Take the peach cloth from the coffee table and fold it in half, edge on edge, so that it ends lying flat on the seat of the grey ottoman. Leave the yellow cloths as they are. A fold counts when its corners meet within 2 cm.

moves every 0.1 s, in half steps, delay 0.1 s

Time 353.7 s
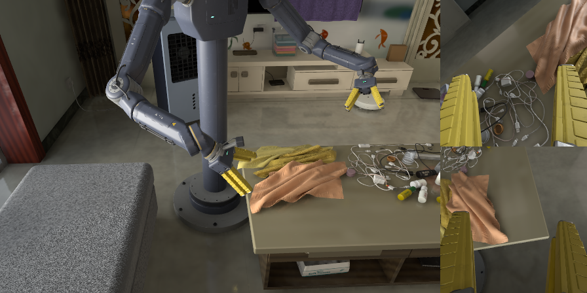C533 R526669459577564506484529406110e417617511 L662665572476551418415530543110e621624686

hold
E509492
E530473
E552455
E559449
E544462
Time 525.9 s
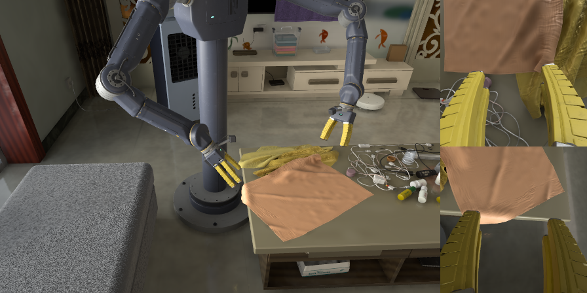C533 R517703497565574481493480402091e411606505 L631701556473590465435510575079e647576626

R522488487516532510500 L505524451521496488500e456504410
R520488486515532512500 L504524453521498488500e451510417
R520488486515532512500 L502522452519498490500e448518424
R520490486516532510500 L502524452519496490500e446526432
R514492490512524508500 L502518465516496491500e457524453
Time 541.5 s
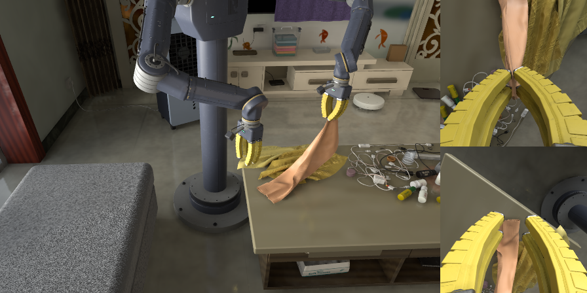C533 R525680496496600498448500585037e448591489 L617663548491599494448501586002e648553616

R494500492508500484536 L481440476505500493500
R495502490508500484500 L478440477506500494500
R495502490510500482500 L478440477506500494500
R498504489513500481500 L477440475505500493500
R498506487512500479500 L473440474505500493500
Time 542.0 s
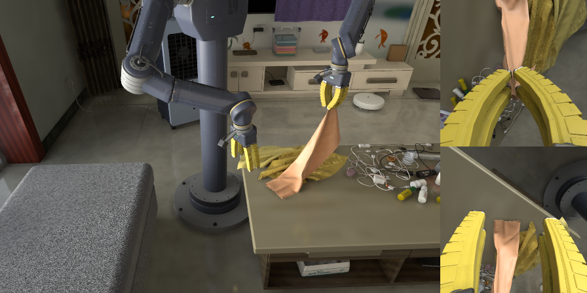C533 R524680493512599508448500585080e437592490 L611646541497600498448500586002e644541608

R500506487512500479500 L471440473505500493500e471448462
R500504487512500479500 L471438473505500493500
R499506485512500479500 L474438472505500491500
R499506485512500479500 L473438474505500491500
R501506485512500479500 L471438473505500493500
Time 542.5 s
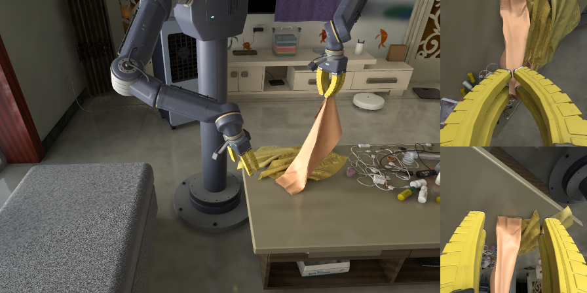C533 R524682489531593519448500585080e428595493 L604629534505600502448501586002e637528599

R501504485511500481500 L471438473506500494500
R500504487511502481500 L473438474506500494500
R500506487512502479500 L475440474505500493500
R500504487512500479500 L476442477503500492500
R501504490511500481500 L478444479505500493500
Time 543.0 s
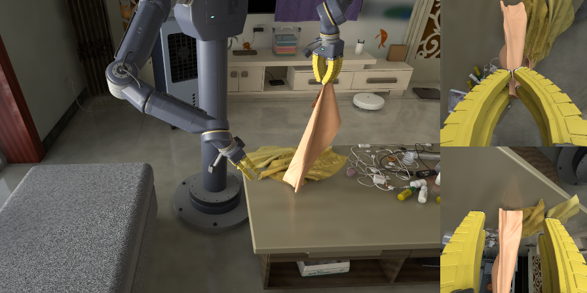C533 R524683486547583529448500585080e423600497 L596613527511599507448500586002e627516591

R504506495511500481500 L481446481504500495500
R506506496511500481500 L485446484504500495500
R504506495511500481500 L484448486504500495500
R503506497511500481500 L485448484502500494500
R503504497510502482500 L484450486501500496500
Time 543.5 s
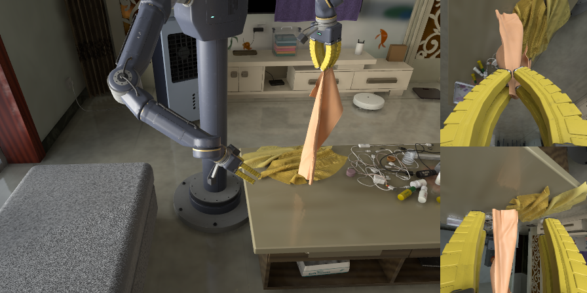C533 R525684484561570538448500585080e422607502 L591598522516598510448500586002e619505586

R506504496510502482500 L485448484504500495500
R504506495511500481500 L484448486504500495500
R504506495511500481500 L485448484504500495500
R505504498510500482500 L486448486504500495500
R503504497510500482500 L486452486502500494500
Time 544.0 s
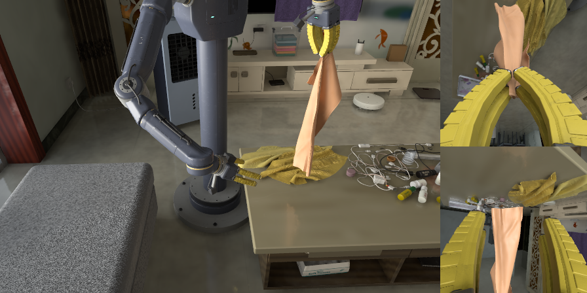C533 R527685483572554544448500585080e425614506 L587584518520597513448500586002e610497584

L490470492
R503500499501500496500 L497490497
hold
hold
hold
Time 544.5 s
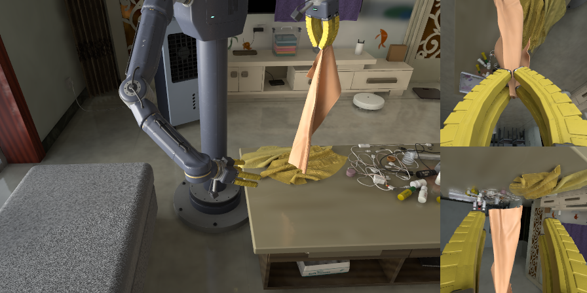C533 R527686482575547546448500585080e428618508 L586578516522597513448500586002e606493583

hold
hold
hold
hold
hold
